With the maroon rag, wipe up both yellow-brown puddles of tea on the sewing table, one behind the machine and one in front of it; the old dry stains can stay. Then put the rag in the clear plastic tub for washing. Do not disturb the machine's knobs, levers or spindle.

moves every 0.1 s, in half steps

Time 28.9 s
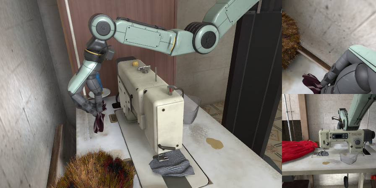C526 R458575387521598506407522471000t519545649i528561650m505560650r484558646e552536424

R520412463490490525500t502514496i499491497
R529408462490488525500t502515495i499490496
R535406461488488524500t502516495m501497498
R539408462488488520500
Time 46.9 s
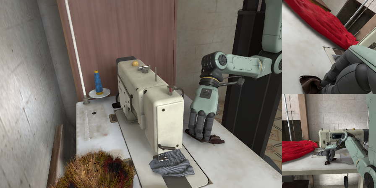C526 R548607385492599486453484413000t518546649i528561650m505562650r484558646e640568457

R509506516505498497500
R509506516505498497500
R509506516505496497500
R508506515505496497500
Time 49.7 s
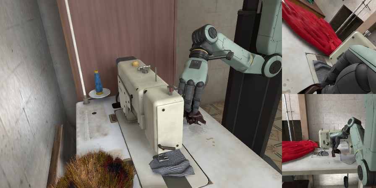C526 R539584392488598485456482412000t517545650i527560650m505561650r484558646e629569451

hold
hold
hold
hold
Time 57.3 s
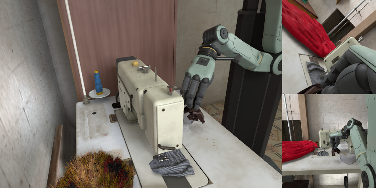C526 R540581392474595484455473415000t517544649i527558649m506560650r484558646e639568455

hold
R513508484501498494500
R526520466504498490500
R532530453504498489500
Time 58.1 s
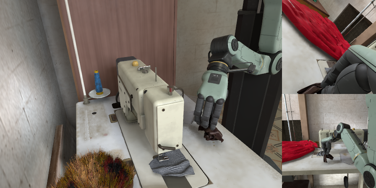C526 R550592377488599489454484413000t517544650i527559650m505560650r484558646e634569457

R516548468506498491500t503516495
R509548483505500493500t503517495i499491497m500496498
R501544494503500494500
R498538502503500494500t503514496i500491497
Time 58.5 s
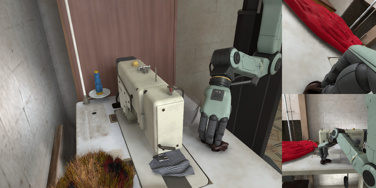C526 R553603372494600492454491412000t517545649i527560650m505561650r484558646e632569456

R497530506505500495500t503510497i500494498m501498499
R498518512505502495500t503509497i500495498
R503508519505502497500
R505506521505500497500t503511497i499494498
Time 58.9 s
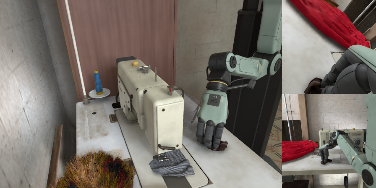C526 R552607375498600496453495412000t517544649i527559650m506561650r484558646e631569456

R504506523505500497500t503513497i499494498m500497499
R504506523t503514496i499493498
R504506523t503515495m500496498
R507506521t503516495i499490497
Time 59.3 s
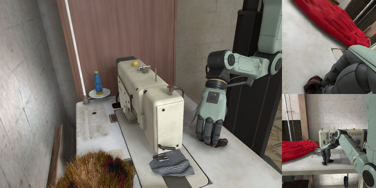C526 R553607379499600497453497412000t517545649i527561650m505561650r484558646e633569456

R508506522
R508506524
R504506523
R498506522
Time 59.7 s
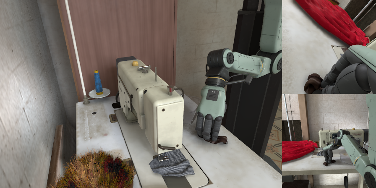C526 R554607383499600497453497412000t517545649i527560650m505561650r484558646e637568458

R491506519502502500500
R486506512
R481506507
R480506501500500502500
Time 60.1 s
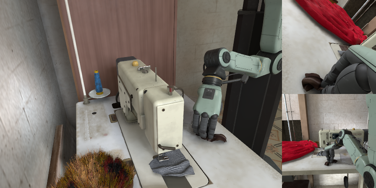C526 R551607386499600497452497412000t517545649i527560650m505561650r484558646e636569457

R478506496499500504500
R481506495499500508500
R483504493500500512500
R483504491502500514500
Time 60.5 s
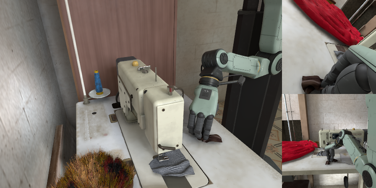C526 R547607385493600496452493412000t517545649i527560650m505561650r484558646e635569456

R484506489499498516500
R488506488499498516500
R490506488499498516500
R493506491
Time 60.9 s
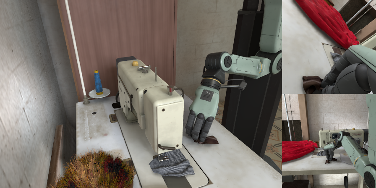C526 R544607382482598496455488412000t517545649i527560650m505561650r484558646e636569457

hold
hold
R498506500
R500506498
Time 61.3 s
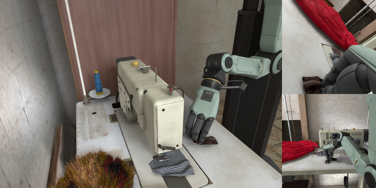C526 R543607382481598496455487412000t517545649i527560650m505561650r484558646e636569458

R506506491499500504500
R509506481499498508500
R510506475
R506506477497498504500
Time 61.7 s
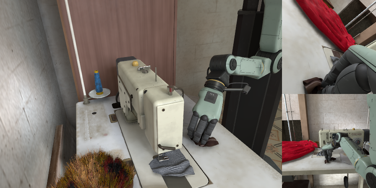C526 R545607379477597495456485411000t517545649i527560650m505561650r484558646e637568459

R496506487
R487506502
R485506514498500500500
R488506522
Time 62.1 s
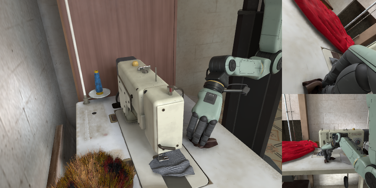C526 R543607378476597493457483411000t517545649i527560650m505561650r484558646e636568458

R491506527500502500500
R498506526502502500500
R502506523504500499500
R508506515
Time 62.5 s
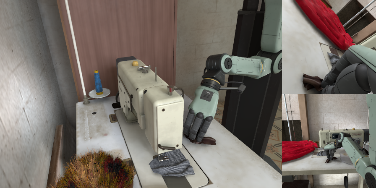C526 R542607384476597495456484412000t517545649i527560650m505561650r484558646e638568458

R512506502500498498500
R515506486500496500500t504516495
R508506477498496502500
R500506474496498501500
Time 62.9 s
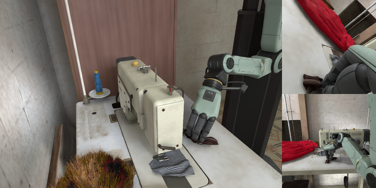C526 R544607382476597494458484411000t517545649i527560650m505561650r484558646e638568459

R494506475493498503500
R493502479491498503500
R499478492489498502500
R505448509489498502500
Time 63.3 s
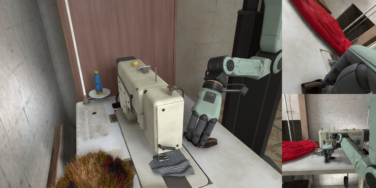C526 R543605377474596488459478411000t517545649i527560650m505561650r484558646e638568459

R504428527492500501500t503515496i500492497
R498422538492502499500t503513496m500497498
R492424547494504499500t503515495m500496498
R487430553496504499500t503516495i499491497
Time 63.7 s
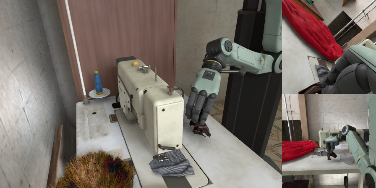C526 R543588385474595482458473413000t517545649i527559650m505560650r484558646e640568457

R486442548496504497500t503517495
R487458538
R490478523500502500500
Rm501496498
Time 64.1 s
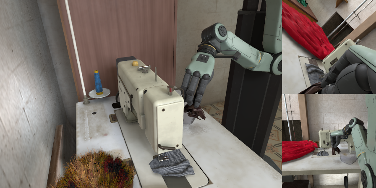C526 R540579393474595481457471415000t517545649i527560650m505560650r484558646e639568454

Rt503514496i499491497
Rt503510497i500493498m501498499
Rt503509497i500494498
hold
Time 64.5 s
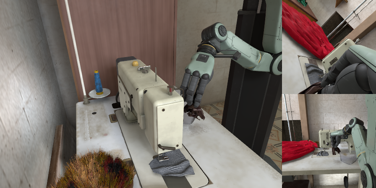C526 R540579393474595481456471415000t518545649i528560650m505561650r484558646e639568454

R500498500
hold
hold
hold
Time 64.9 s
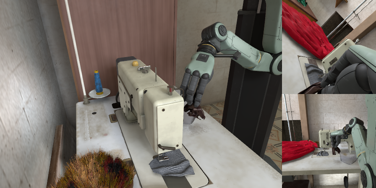C526 R540578393474595481456471415000t518545649i528560650m506560650r484558646e639568454

hold
hold
hold
hold
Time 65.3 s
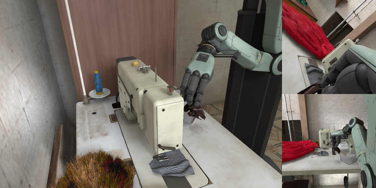C526 R540579393474595481456471415000t518545649i528560650m506560650r484558646e639568454

hold
hold
R499490520498506498500
R497480542496514497500
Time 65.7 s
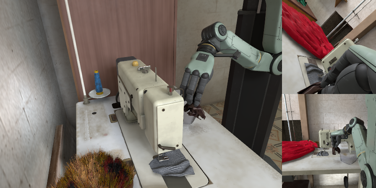C526 R540577397474595481453471417000t518545649i528560650m506560650r484558646e640568454

R496476562494520497500
R496480574495524495500t503511497i499494498
R495490578495526493500t503512497i499493498m500497499
R494502574495526493500t503514496i499493497
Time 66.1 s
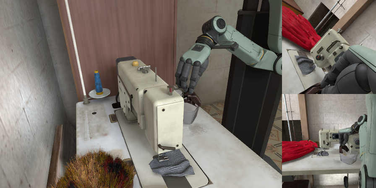C526 R539574411475595481440469426000t518545649i528560650m505560650r484558646e644567451

R494506558499520496500t503515496i499492497
R497506540501514496500t503515495i499490496m500496498
R499502520500508498500t503516495
Rt503512496i499492497m500497498
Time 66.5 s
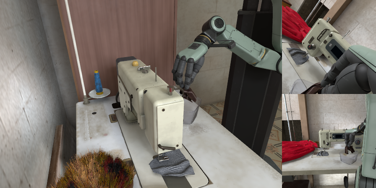C526 R538575420475595482431470434000t518546649i528561650m505561650r484558646e647567448

R500500500t502508498i499494498m500498499
hold
hold
hold
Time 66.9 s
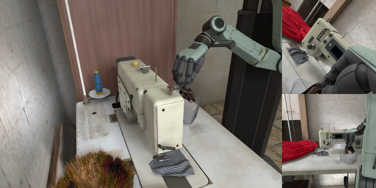C526 R538575420475595483431470434000t518545649i527560650m505560650r484558646e647567448

hold
hold
hold
R500504500
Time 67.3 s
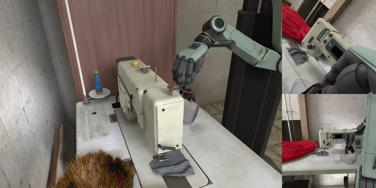C526 R538575420475595483431470434000t518545649i527560650m505560650r484558646e647567448

R500526500500500498500
R498550500499502496500
R498562500499502496500
R500566500501502496500t503510497i499494498
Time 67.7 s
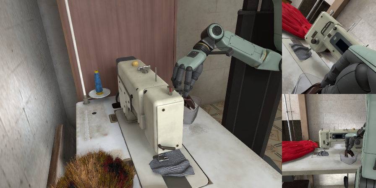C526 R538584420478596482430471435000t518545649i527560650m505560650r484558646e650566448

R500560500500502498500t503511497i499493498m501497499
R500552500500502498500t503512496i499492497
R500544500500502498500t503514496m501497498
R500534500500502498500t503509498i500493498m500498499
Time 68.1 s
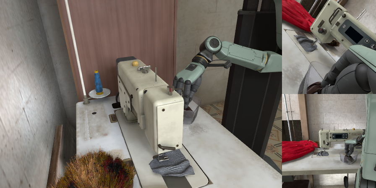C526 R538596420479596483428473436000t518545649i527561650m505561650r484558646e653565448

R500518500i500494498
hold
Rt502509497
hold
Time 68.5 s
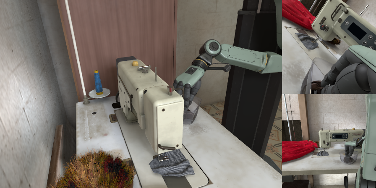C526 R538599420480596483428473436000t518545650i528560650m505561650r484558646e653565448

hold
Rt502504498i500500499m500503499r499505500
Rt502495499i500511501m500512500r499515500
Rt502489499i500516500m500519501r500520500
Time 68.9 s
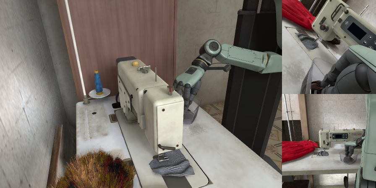C526 R538599420480596483428474436000t518544649i528561651m505564649r483564646e653565448

Rt502488500i499519500m500516500
Ri500514500r501509500
Rt500497500i500506499
Ri500501499
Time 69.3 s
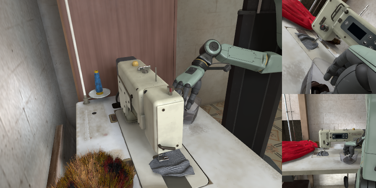C526 R538599420480596483428474436028t520533649i527580650m505580649r484580646e653565448

R500496500
R502480502498498502500
R502462502493498503500
R500446502491496505500
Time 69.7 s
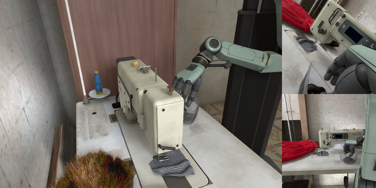C526 R538594420479596480429471436028t520533648i527580650m505580649r484580646e653565447

R500436500493496505500
R502428502493496505500
R503424507491496505500
R504424511491496503500
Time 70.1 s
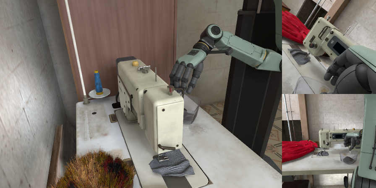C526 R538578421475593474432464436028t520533648i527580650m505580649r484580646e649566446

R506430511493498503500
R506448511495498503500
R507464507
R503482505
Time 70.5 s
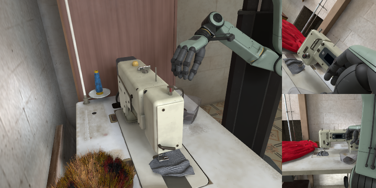C526 R540566423474592470434460436028t520533648i527580650m505580649r484580646e644567445

hold
R500500500
hold
hold
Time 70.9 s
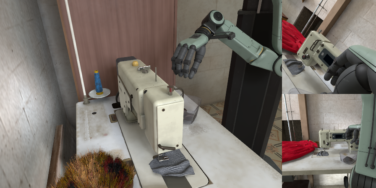C526 R540565423474592470434461436028t520533648i527580650m505580649r484580646e644567445

hold
hold
hold
hold
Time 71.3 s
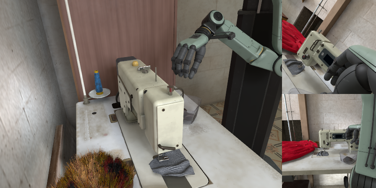C526 R540565423474592470434461436028t520533648i527580650m505580649r484580646e644567445

hold
hold
hold
hold
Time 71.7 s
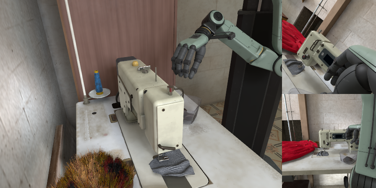C526 R540565423474592470434461436028t520533648i527580650m505580649r484580646e644567445

hold
hold
hold
hold
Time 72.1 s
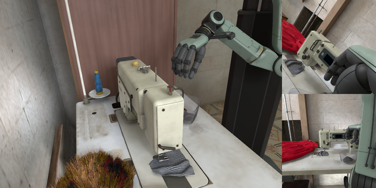C526 R540565423474592470434461436028t520533648i527580650m505580649r484580646e644567445

done
